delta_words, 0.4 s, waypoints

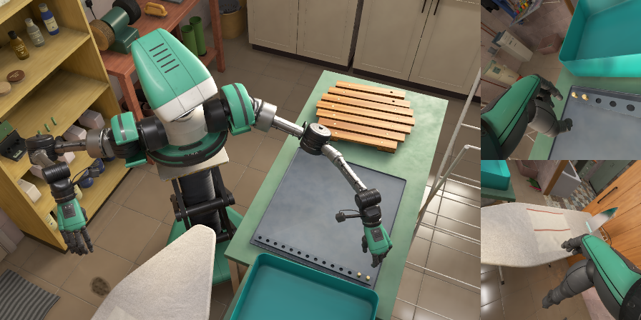R -550 1179 693, 0 100 0, 32 0 -95, 96, tips 15 -12 123, 21 106 124, 4 106 125, -12 107 122, -28 104 102. L 350 1364 681, 0 100 0, -31 0 95, 25, tips 15 -19 124, 15 -75 126, 6 -44 74, -10 -40 66, -22 -39 59. Base. Camera 1449, -5 77 63, 100 6 0

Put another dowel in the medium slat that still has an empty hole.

R away 1 tipaway 0t500500500i500500500m500500500r500500500l500500500 L left 15 down 5 near 15 tipaway 0 close 11t500491500i500507500m500500500r500500500l500500500 B500500500
